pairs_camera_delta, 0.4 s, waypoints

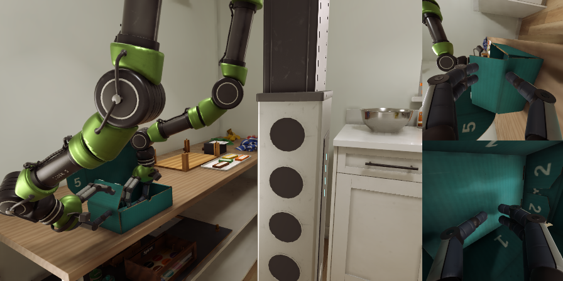R -279 225 919, -30 89 -34, -46 -45 -77, 18, tips 0 -18 145, 12 18 146, -12 18 147. L -300 182 759, 54 -2 84, -5 100 6, 47, tips 0 32 144, 12 -32 146, -12 -33 146. Base. Camera 407, -3 -98 -18

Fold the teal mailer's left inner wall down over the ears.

R: position x=+3 y=+7 z=+2 rotation rx=+0.2 ry=-0.1 rz=-0.4 grip=+28 thumb thumb_x=+0 thumb_y=-27 thumb_z=+4 index index_x=+0 index_y=-1 index_z=-1 middle middle_x=+0 middle_y=+0 middle_z=+0 | L: position x=+3 y=+10 z=+7 rotation rx=-8.6 ry=-0.7 rz=+5.3 grip=+2 thumb thumb_x=+0 thumb_y=-1 thumb_z=+1 index index_x=+0 index_y=+1 index_z=+0 middle middle_x=+0 middle_y=+2 middle_z=+0 | base forward=+0 left=+0 turn_left=+0.0
